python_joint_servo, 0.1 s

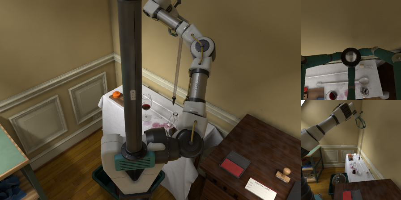R joints 130 22 -114 63 85 -100 -154, 741 -344 1432, 36 -53 -77, -93 -14 -33, 30, tips 0 -23 199, 26 7 198, -12 8 195. Torso joints 416. Base. Camera -528 23 1992, 76 -12 -64, -14 -99 2
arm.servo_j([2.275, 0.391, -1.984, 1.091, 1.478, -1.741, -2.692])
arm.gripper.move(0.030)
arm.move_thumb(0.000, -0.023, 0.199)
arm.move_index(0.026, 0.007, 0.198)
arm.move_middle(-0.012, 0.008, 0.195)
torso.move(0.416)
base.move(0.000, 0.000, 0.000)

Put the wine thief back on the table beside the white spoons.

arm.servo_j([2.168, 0.340, -2.015, 0.995, 1.451, -1.686, -2.644])
arm.gripper.move(0.015)
arm.move_thumb(0.000, -0.004, 0.193)
arm.move_index(-0.001, -0.008, 0.189)
arm.move_middle(0.006, -0.006, 0.186)
